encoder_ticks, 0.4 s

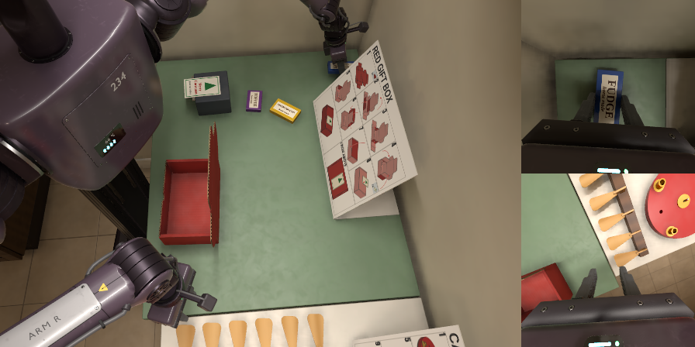R joints 101 54 -113 131 -74 -12 -31, 369 -187 202, 13 -1 -99, 28 -96 5, 40. L joints 55 86 -109 60 -21 15 -70, 324 732 36, 26 16 -95, 49 -87 -1, 44. Torso joints 829. Base. Camera 569 -207 1055, -24 38 -89, 86 51 0
3194,2657,767,3542,1207,1912,1698,40,2677,3025,810,2733,1804,2222,1252,44,829,0,0,2048

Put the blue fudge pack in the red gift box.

3194,2657,767,3540,1208,1913,1696,40,2756,3235,925,3034,1628,2094,1190,33,829,0,0,2048
